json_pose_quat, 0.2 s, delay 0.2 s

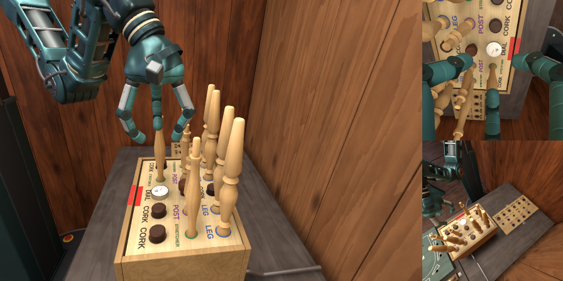R 454 -341 388, 2 0 -100, -91 42 -2, 53, tips 0 -36 153, 30 17 152, -30 17 152. Base. Camera 486 -723 557, 16 88 -44, 99 -14 8
{"arm": {"position": [0.454, -0.341, 0.388], "rotation": [0.009, -0.537, 0.843, -0.005], "gripper": 0.053, "thumb": [0.000, -0.036, 0.153], "index": [0.030, 0.017, 0.152], "middle": [-0.030, 0.017, 0.152]}, "base": [0.000, 0.000, 0.000]}

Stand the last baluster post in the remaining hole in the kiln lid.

{"arm": {"position": [0.370, -0.282, 0.334], "rotation": [0.008, -0.535, 0.845, 0.001], "gripper": 0.060, "thumb": [0.000, -0.038, 0.153], "index": [0.032, 0.019, 0.152], "middle": [-0.033, 0.018, 0.152]}}
